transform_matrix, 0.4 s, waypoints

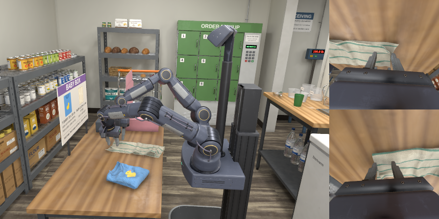R 561 -60 45, 3 18 -98, -99 17 0, 42. L 576 21 44, -6 -35 -93, 98 -17 0, 42. Base. Camera 251 1308 666, 3 -95 -30, -100 -4 4
right matrix: -0.168 -0.985 0.031 0.561 -0.969 0.171 0.176 -0.060 -0.179 0.000 -0.984 0.045; gripper: 0.042
left matrix: 0.162 0.985 -0.063 0.576 0.920 -0.174 -0.352 0.021 -0.358 -0.001 -0.934 0.044; gripper: 0.042
base: 0.000 0.000 0.000

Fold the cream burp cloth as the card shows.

right matrix: -0.172 -0.984 0.035 0.560 -0.966 0.176 0.188 -0.060 -0.191 -0.001 -0.982 0.017
left matrix: 0.161 0.985 -0.062 0.573 0.920 -0.173 -0.352 0.020 -0.358 0.000 -0.934 0.018
